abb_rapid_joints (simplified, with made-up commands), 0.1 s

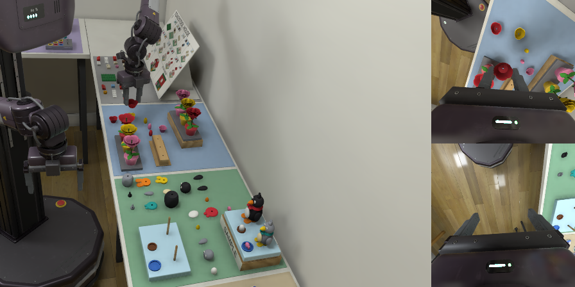R joints -10 2 -2 117 5 -107 42, 390 -223 174, 0 0 -100, 71 71 0, 110. L joints 56 84 -101 133 -56 -31 107, 229 290 144, 0 -1 -100, 37 93 -1, 41. Torso joints 878. Base. Camera 1048 -773 975, -32 74 -59, 85 49 16
T_ROB_R: MoveAbsJ [-9.9,1.7,-1.9,116.9,5.1,-107.0,42.3], v10, fine, tool0;
T_ROB_R: g_MoveTo 110.0;
T_ROB_L: MoveAbsJ [56.3,84.0,-101.3,132.6,-55.7,-30.9,107.4], v10, fine, tool0;
T_ROB_L: g_MoveTo 40.8;
Set_torso [877.8];
Set_base [0.0,0.0,0.0];

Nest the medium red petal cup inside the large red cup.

T_ROB_R: MoveAbsJ [-10.1,1.7,-1.8,117.0,5.1,-107.0,42.2], v10, fine, tool0;
T_ROB_L: MoveAbsJ [58.4,74.5,-98.2,131.7,-64.1,-31.2,122.8], v400, fine, tool0;
T_ROB_L: g_MoveTo 39.7;
